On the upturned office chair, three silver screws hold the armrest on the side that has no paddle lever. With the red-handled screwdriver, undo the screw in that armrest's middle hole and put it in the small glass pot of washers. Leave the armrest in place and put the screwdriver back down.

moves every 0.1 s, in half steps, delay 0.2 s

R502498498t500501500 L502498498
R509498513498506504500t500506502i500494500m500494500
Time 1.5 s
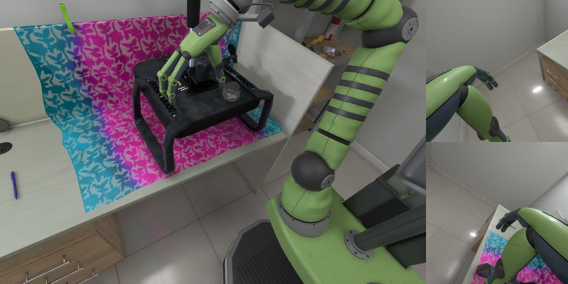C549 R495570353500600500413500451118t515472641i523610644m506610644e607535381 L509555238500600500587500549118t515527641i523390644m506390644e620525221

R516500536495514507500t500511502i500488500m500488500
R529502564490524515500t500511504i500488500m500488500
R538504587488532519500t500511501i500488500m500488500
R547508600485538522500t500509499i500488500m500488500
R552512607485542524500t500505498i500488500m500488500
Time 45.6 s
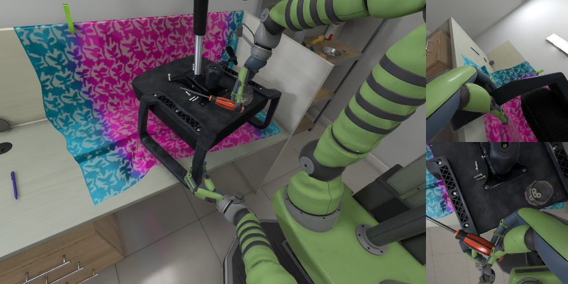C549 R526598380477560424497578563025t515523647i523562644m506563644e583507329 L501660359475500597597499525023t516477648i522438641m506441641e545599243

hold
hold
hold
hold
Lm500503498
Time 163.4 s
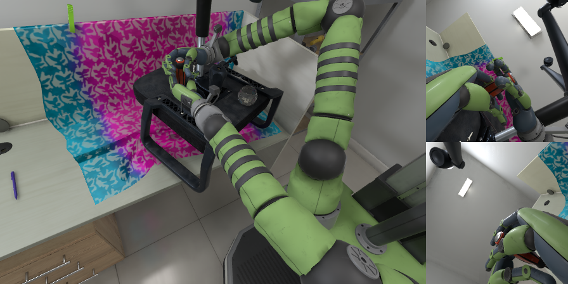C549 R481579388489500401401500511030t515516646i523560644m506561644e590537407 L487590402509500600600499491029t514479647i524430645m506439644e551581261

R540494503t500511500e515492490 L466498496i498515497
R537496492e514488487 L473500505
R526496481t501503500e508486487 L484498514i500501499
R518498470t500496500i500495499e506488487 L491498521i501494501
R512500463t500494500i499492498e503490488 L497498528t501493500i501492502
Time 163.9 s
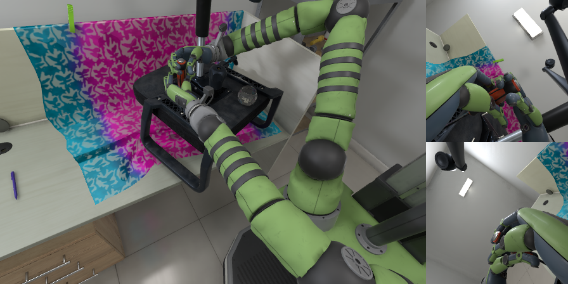C549 R486578389489500401401500511021t514528647i524566645m506561644e592536406 L483590402509500600600500491025t515484646i522448642m506439644e551584262

R507502461t500494500i499490498e501490488 L500500530t501492500
R503502460i498490498 L502500532t501491500i500497501
R494502465i498490498 L507498527t500491500
R485500472i498489498 L518496522t500490500
R476500481i498489498 L527496513t500490500
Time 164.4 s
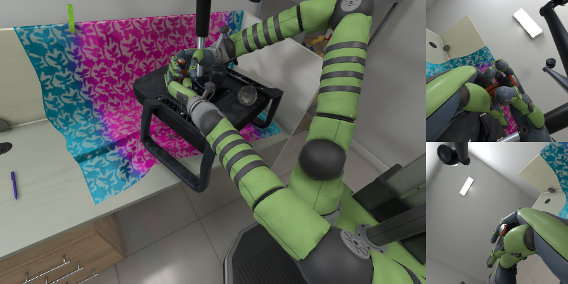C549 R486578384490500401401500510027t515521647i524565644m506561644e593534404 L484590407506500600600500494029t515483647i523440644m506439644e553584268

R469500492i498491498 L536496504t500492500
R471498505i499496499 L535496492
R482498518i501503501 L527498479t500501500
R489498527i501507502 L523498473t500505500
R494498534t500505500 L520498470t500506500i500506499
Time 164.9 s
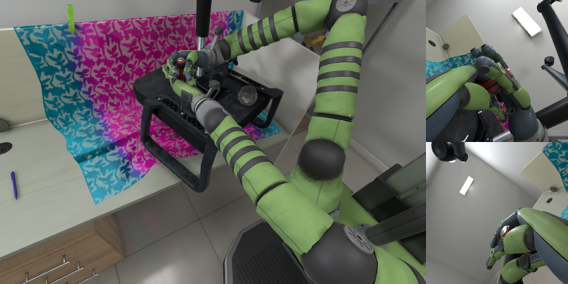C549 R482578382490500401401500510025t515518647i522554642m506561644e590535404 L487590409507500600600500493021t515473647i523435645m506439644e554582269

R496498536t500507500 L512498467i500507499
R496498538t500509500 L506500466i499510498
R504498533t500510500 L497500471i499513498
R520496522t500511500e499508506 L484498482i498515497
R533496512t500511500e508498497 L475498491i498517497
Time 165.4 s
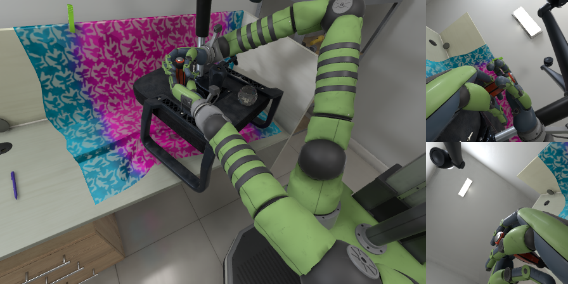C549 R481578388489500401401500511030t515516646i523560644m506561644e590537407 L487590402509500600600499491029t515479647i524430645m506439644e551581261

R540496503t500510500e513492491 L468498496i498515496
R537496492e515490490 L473498505i498509497
R529498479e511490489 L484498514i499503499
R520498470t500497500e507490489 L491498523i501494502
R512500463t500494500i499493499e503490488 L497498528t500494500i501492503
